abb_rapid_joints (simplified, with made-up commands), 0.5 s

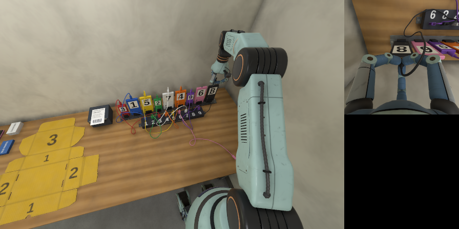R joints 20 48 54 2 74 -80, 589 -219 959, -6 1 -100, 50 87 -3, 6, tips 0 -10 131, 8 5 131, -11 7 133. Torso joints 270. Base. Camera 43 192 1509, 56 -14 -82, -24 -97 0
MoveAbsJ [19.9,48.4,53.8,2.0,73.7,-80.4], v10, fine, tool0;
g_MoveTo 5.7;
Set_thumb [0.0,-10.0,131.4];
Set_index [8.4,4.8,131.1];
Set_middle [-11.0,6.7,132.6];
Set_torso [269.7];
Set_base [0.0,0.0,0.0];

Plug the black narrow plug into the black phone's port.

MoveAbsJ [19.8,49.6,53.6,2.0,72.7,-80.4], v20, fine, tool0;
g_MoveTo 0.0;
Set_thumb [0.0,-1.0,126.4];
Set_index [-2.7,-1.2,123.1];
Set_middle [1.8,-1.3,122.5];
